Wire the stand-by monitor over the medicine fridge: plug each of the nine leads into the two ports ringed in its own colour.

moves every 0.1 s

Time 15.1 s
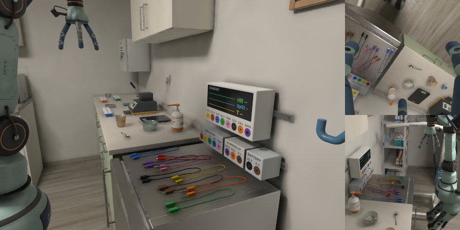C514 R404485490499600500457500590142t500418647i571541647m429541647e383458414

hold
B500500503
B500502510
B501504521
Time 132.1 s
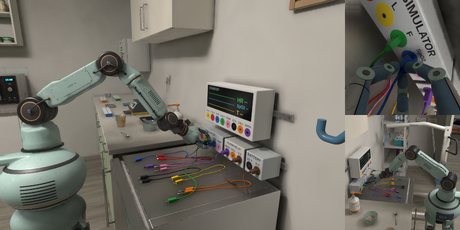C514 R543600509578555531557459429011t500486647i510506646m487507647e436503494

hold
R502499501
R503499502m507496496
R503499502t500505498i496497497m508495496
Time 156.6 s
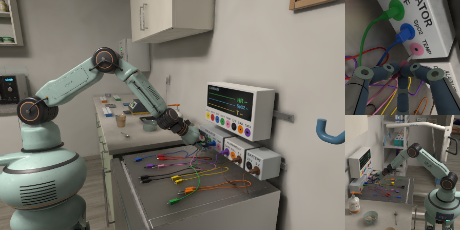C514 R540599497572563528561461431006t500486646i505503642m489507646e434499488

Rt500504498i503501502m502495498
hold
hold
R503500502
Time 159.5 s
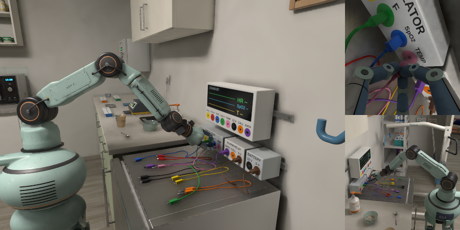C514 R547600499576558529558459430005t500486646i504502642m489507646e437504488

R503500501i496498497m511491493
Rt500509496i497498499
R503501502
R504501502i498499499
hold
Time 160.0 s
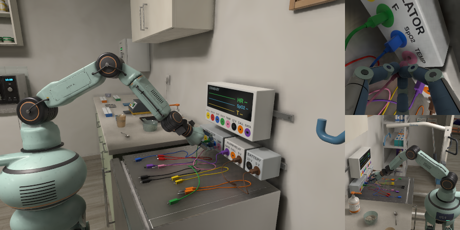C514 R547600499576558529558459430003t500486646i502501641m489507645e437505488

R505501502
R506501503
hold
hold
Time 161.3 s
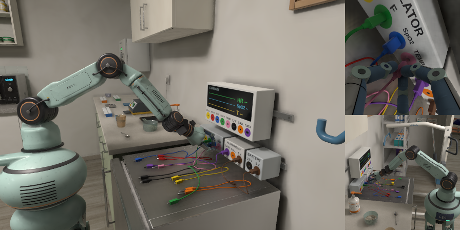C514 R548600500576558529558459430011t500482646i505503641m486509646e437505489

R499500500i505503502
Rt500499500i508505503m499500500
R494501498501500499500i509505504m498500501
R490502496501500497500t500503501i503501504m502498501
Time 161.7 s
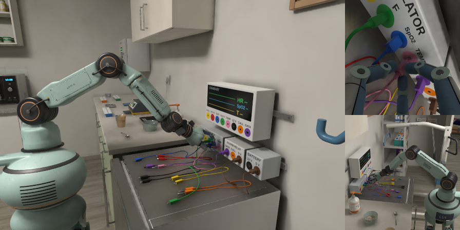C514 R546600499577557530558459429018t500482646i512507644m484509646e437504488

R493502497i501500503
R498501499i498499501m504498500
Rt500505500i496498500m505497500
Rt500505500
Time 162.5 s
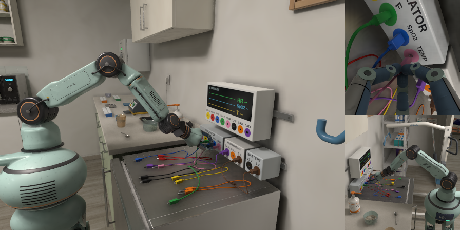C514 R545600499578556530557458429003t500490645i506504644m491506646e437504488

R501500500t500510495i488493493m514492491
R502500501t500507497i493496496m511493494
R504500502t500502500i499499500m505497498
R506500503
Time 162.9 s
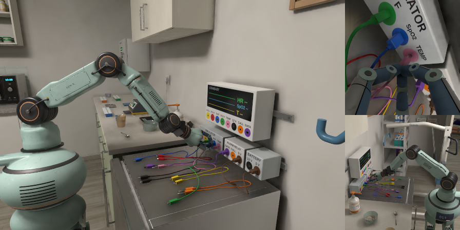C514 R546600498578556530557458429000t500491645i504503644m491504645e437504488

R508501504
R509501505
R511501506
R513502506501500499500
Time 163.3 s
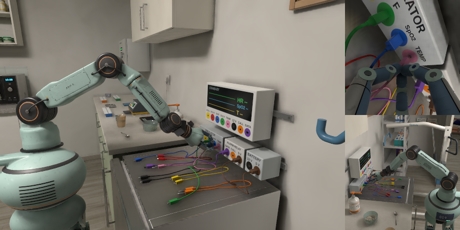C514 R547600499577556530557459429002t500490646i504503644m490504646e437505488

R514502506
R515502507
R513503506
hold
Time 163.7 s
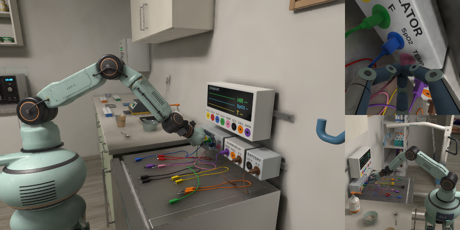C514 R549600500577556530557459429002t500490645i504503644m490505646e438506489

hold
hold
R503501502500500500500
R500500501t500503499i499499499m505497497
R499501501t500501500i500499500m502499499
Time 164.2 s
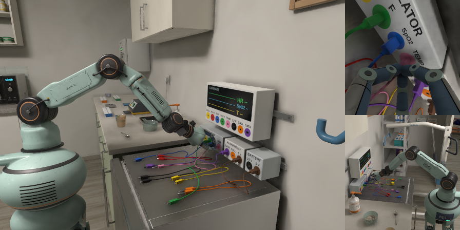C514 R549600500577556530557459429001t500491645i504503644m490506646e438506489

Rt500498500i501500500m499500500
Rt500496500i503501500m497501500
Rt500494500i505502500m495502500
Rt500491501i510506502m491504500
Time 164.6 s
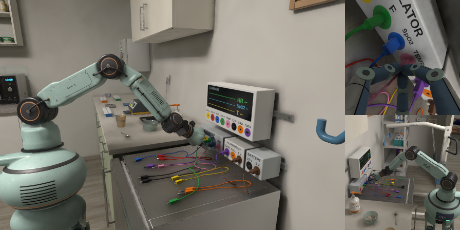C514 R549600500578556530557459429007t500487645i506504644m488507646e438506489

Ri510506502m491505500
Rt500495501i509505502m495503500
Rt500497500m499501500
hold
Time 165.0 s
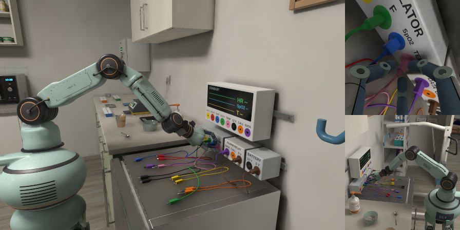C514 R549600500578556530557459429025t500480646i517510646m481511646e438506489

R500498499t500499500
R497492498
R492485497499500501500
R482480493497498504500
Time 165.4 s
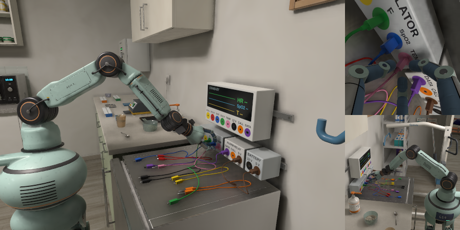C514 R547597499577556530557459429026t500479646i518510646m481511646e436502488

R475480490494495506500
R474486492489491507500
R476492496485488508500
R480496498483485508500
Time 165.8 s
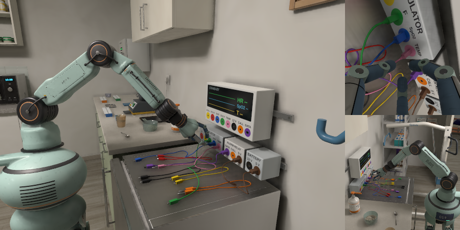C514 R536590496568567529569455444026t500479646i518510646m482511646e429492487

R483498498484484507500
R483499499484482507500
R483499500483480508500
R484500500484479508500
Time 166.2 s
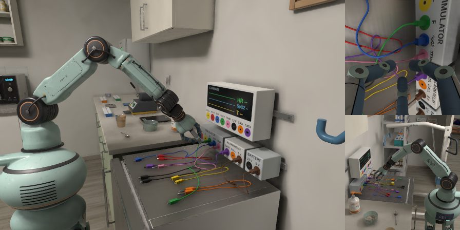C514 R528590496552581527585453476026t500479646i518510646m482511646e426489488

R485501500486480507500
R486501500488480507500
R486501501488478508500
R483502501488474510500
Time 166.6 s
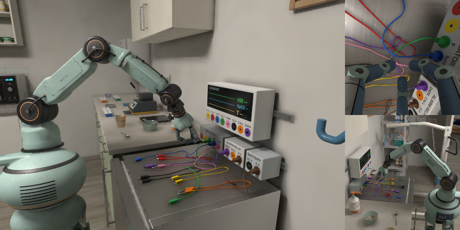C514 R521590496535590525591461513026t500479646i518510646m482511646e426489489

R481502501488470511500
R481502501490469511500
R480503502492468512500
R480504502494467513500
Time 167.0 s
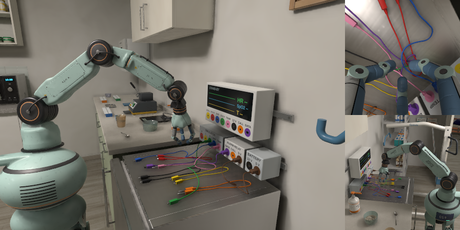C514 R512591497508597521579481559026t500479646i518510646m482510646e429493489

R480504502496467513500
R480505502499467514500
R481505502501470513500
R485504502502475511500
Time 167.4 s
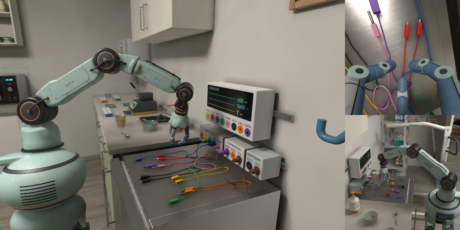C514 R503593497480597515543495590026t500479646i518510646m482510646e434501491

R488503502503480510500
R486505501505479511500
R483507501507475513500
R482510502509473515500
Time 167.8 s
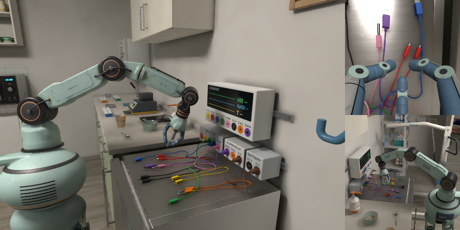C514 R496595498460591512511492599026t500479646i518510646m482510646e439509491

R482513502511472516500
R485519502512475515500
R489523501511479513500
R494526500509485510500
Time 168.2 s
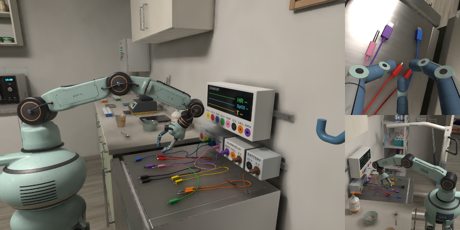C514 R489601498440579507480476595026t500479646i518510646m482511646e445526492

R498525500507490507500
R500516500504495504500
hold
hold
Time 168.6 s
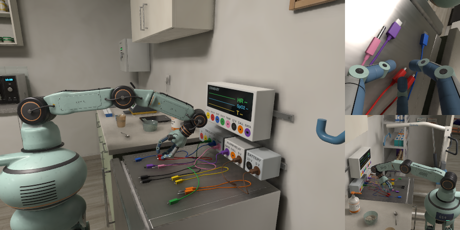C514 R488609498432573505471466589026t500479646i518510646m482511646e448538492

hold
hold
R501505509500502500500t500501499i498499499m502499499
R502510517500503501500t500505498i494496497m506497497
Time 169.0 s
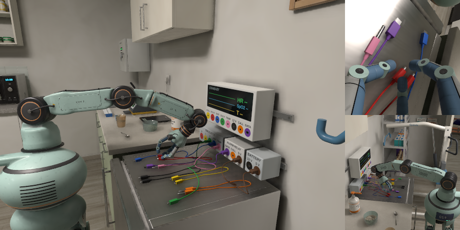C514 R488610500432573506472466590026t500479646i518510646m482510646e448539492

R502514514500503501500t500501500i499499500m501499500
R501515506t500504499i496497498m504498498
R501511502t500502501i499500502m505497502
R502505502500500500500m501499502
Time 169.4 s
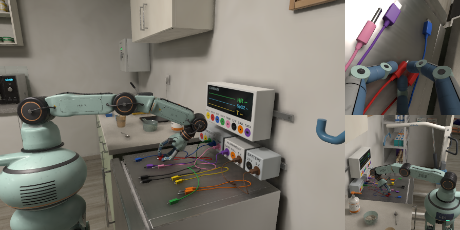C514 R489615504431572508474466590017t500483645i514508645m486508645e449546493

Rt500502501i499500502m501500502
Rt500497501i497498501m497501501
Rt500501500i497498498m504498498
R500500500t500504498i493496496m508495496
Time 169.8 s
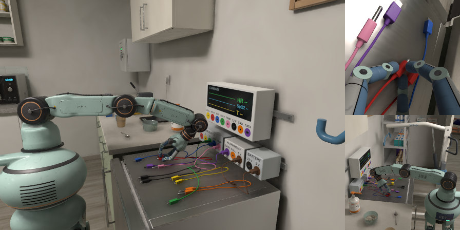C514 R489615504431572508474466590015t500485646i512507647m486508647e449548493

R500493500t500508496i490494493m513492493
R500486500t500506497i494496496m509494495
R500483500t500504499i499500500m503495498
R500484500t500503499i504502502m501495499
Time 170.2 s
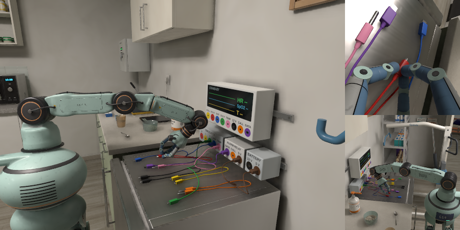C514 R489610504431572508474466590006t500485645i505503642m491508645e448544493

R500490500t500504498i502501502m502494498
Rt500504498m501495498
Rt500503499i501500501m501495499
hold
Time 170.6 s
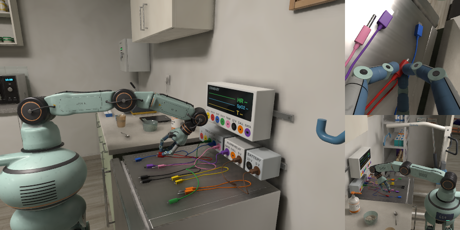C514 R489608504431572508474466590009t500485646i508504644m489507646e448542493

hold
Rm503495498
hold
hold
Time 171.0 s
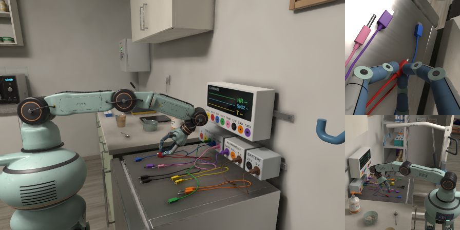C514 R489608504431572508474466590010t500485646i508504644m488507646e448542493

hold
hold
R501485500496506496500
R502471500491513492500
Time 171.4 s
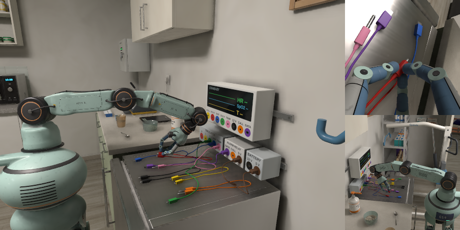C514 R490606504433574509477468592010t500485646i508504644m488507646e448537494

R507470500487520488500t500504498i499500499m504495497
R513477500484526486500i500501500m503496498
R517484500485530485500i499500499m504495497
R520488500487532484500t500505498i498499499m505494497
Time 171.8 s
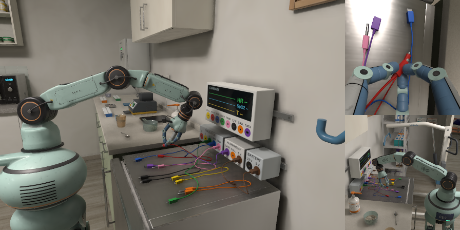C514 R495596504453587512509491599009t500485646i508505644m488507646e442515494

R520491500489533485500t500506497i497498498m507493496
R520492500491533485500t500507497i496498498m508493495
R520493500494533485500t500508496i496497497m509492494
R520493500497534486500
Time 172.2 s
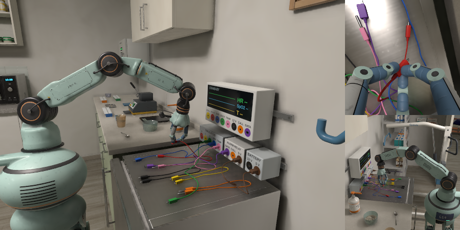C514 R504593504481597516555497583006t500486646i505503642m489507646e435502494

R517494499499530488500t500508496m508491494
R514495500500524490500i499499499
R508497500500514494500
Rt500505498i503501502m504493497
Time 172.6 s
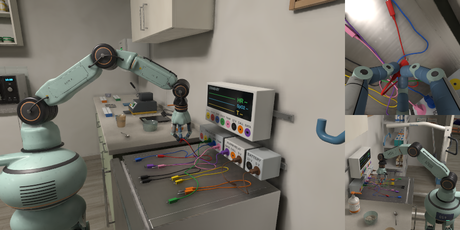C514 R511591504501598518580488559005t500486645i504502641m490507646e430495494

Rm504492497
hold
Rt500504498i502501501m502493498
Rt500503498i502502501m501495498 B501500500
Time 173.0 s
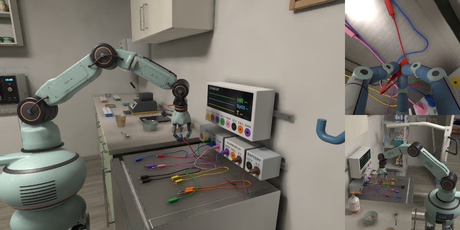C514 R511591504502598518580488559008t500485646i507503643m489507646e430495494

Rm502495498 B509500500
B523499499
B538498498
B549498498
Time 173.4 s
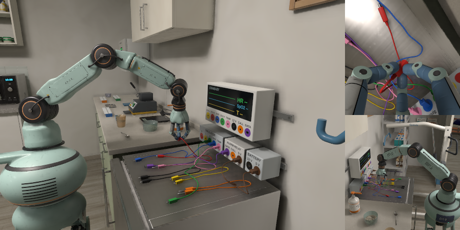C514 R508591511501598519580488558010t500485645i508505644m488507646e427495502

B553498498
B551498497
B541499498
B529499499
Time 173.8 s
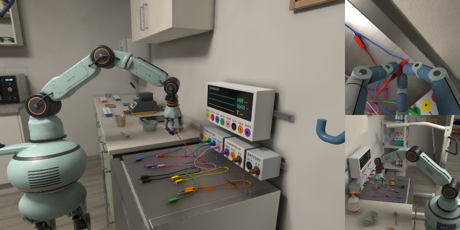C514 R500591532502598518581488558010t500485645i508505644m488507646e420495522

B513500499
hold
hold
hold
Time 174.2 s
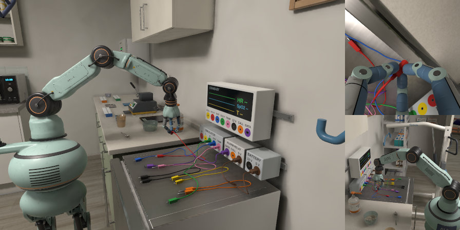C514 R499591534502598518581488558010t500485645i508505644m488507646e419495525

hold
hold
hold
hold
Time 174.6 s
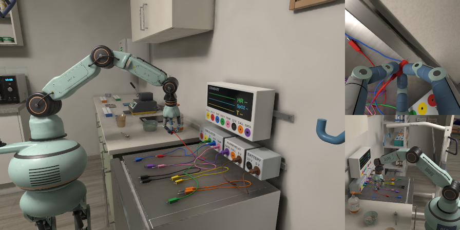C514 R499591534502598518581488558010t500485645i508505644m488507646e419495524

R505501501501509497500
R509501502503519494500
R513502502505527491500
R516503502508531490500
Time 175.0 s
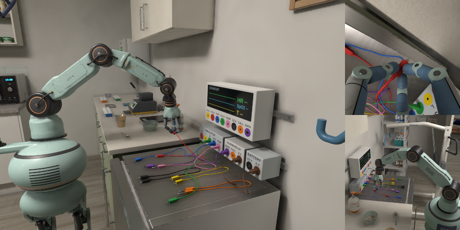C514 R504591535514597520591479535010t500485645i508505644m488507646e417493525

R517503503510532490500t500504499i499499500m505495497
R517504503512533489500t500505498i498499499m506494496
R517504503515532489500t500506497i496498498m507493495
R517503503516530490500t500507497i496498498m508492495
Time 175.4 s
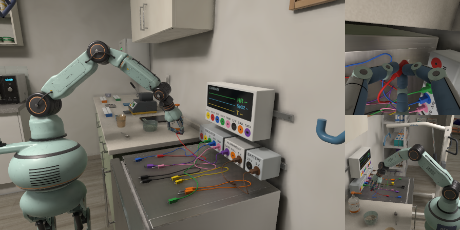C514 R511593536537590523593465490008t500485646i507504643m488507646e415490525

R517504503516526491500t501508496i496497497m508492494
R516505503515522492500i497498498m509491494
R515504503514518493500
R515504503513515493500i500500501m507492495
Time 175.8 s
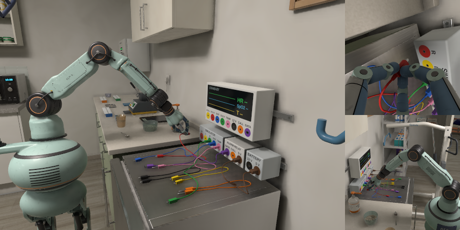C514 R519594537558577525575462445005t500486645i504502641m489507646e416491526

R517506504511511493500t501506497i501501501m506492496
R521508504508508493500i502501502m505492497
R520508503505505494500t501507497i501500500m506491496
R516508502503503496500i498499499m508491495
